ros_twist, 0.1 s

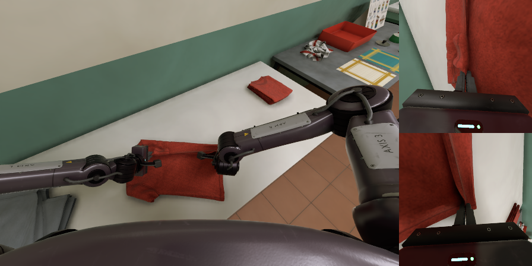R 462 -98 23, 64 -6 -76, 76 -6 64, 2. L 443 227 26, 64 -5 -76, -76 7 -65, 3. Base. Head 0 54. Camera 128 1 639, 58 0 -81, 0 -100 0

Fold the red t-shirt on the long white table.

right_twist: {linear: {x: 0.000, y: 0.000, z: 0.000}, angular: {x: 0.00, y: 0.00, z: 0.00}}
right_gripper: {position: 0.001}
left_twist: {linear: {x: 0.010, y: 0.001, z: 0.010}, angular: {x: 0.00, y: 0.00, z: 0.00}}
left_gripper: {position: 0.000}
cmd_vel: {linear: {x: 0.000, y: 0.000}, angular: {z: 0.00}}
head: {pan: 0.00, tilt: 0.00}
